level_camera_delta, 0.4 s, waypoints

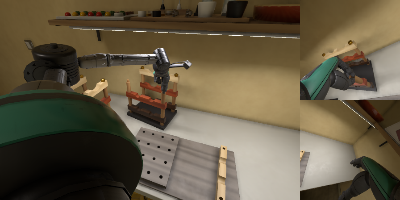R 429 193 93, 0 100 0, 82 0 57, 96, tips 15 -12 123, 21 106 124, 4 106 125, -13 107 122, -28 104 102. L 67 356 637, 0 100 3, -11 3 -99, 3, tips 15 -36 125, 23 -51 125, 6 -57 125, -10 -41 59, -22 -41 53. Base. Head 56 33. Camera 616, -1 55 84, 100 1 0

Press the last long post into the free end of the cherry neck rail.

R500499498500500500500 L500498499500501500498t500492498i500501499m500504498r500500500l500500500 B500500500
